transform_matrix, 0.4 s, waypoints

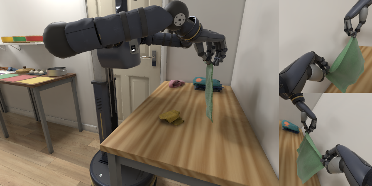R 533 -275 1093, 26 29 -92, 62 68 39, 0, tips 19 51 120, 27 54 125, 3 57 125, -13 50 122, -28 53 109. L 525 -64 1093, 35 -16 -92, -84 38 -39, 0, tips 15 -46 122, 23 -56 125, 4 -56 125, -12 -51 121, -28 -53 109. Base. Camera 513 -878 1172, -36 87 -32, 93 38 -2
right matrix: -0.739 0.621 0.263 0.533 0.674 0.681 0.285 -0.275 -0.002 0.388 -0.922 1.093; gripper: 0.000; thumb: 0.019 0.051 0.120; index: 0.027 0.054 0.125; middle: 0.003 0.057 0.125; ring: -0.013 0.050 0.122; little: -0.028 0.053 0.109
left matrix: -0.415 -0.839 0.353 0.525 -0.910 0.384 -0.157 -0.064 -0.004 -0.386 -0.922 1.093; gripper: 0.000; thumb: 0.015 -0.046 0.122; index: 0.023 -0.056 0.125; middle: 0.004 -0.056 0.125; ring: -0.012 -0.051 0.121; little: -0.028 -0.053 0.109
base: 0.000 0.000 0.000

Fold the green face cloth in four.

right matrix: -0.710 0.643 0.288 0.532 0.704 0.650 0.286 -0.226 -0.003 0.406 -0.914 1.107; thumb: 0.019 0.070 0.109; index: 0.020 0.037 0.117; middle: 0.005 0.049 0.121; ring: -0.013 0.051 0.122
left matrix: -0.434 -0.824 0.365 0.528 -0.901 0.400 -0.170 -0.015 -0.006 -0.402 -0.915 1.108; thumb: 0.019 -0.071 0.108; index: 0.020 -0.039 0.118; middle: 0.005 -0.046 0.120
